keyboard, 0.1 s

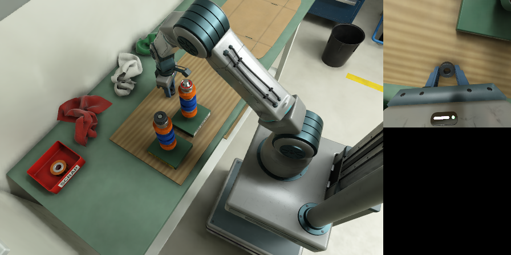R -137 851 658, -1 100 -1, -32 -1 -95, 37. Base. Camera 1693, -5 87 49, 100 6 0

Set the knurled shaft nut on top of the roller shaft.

> x37
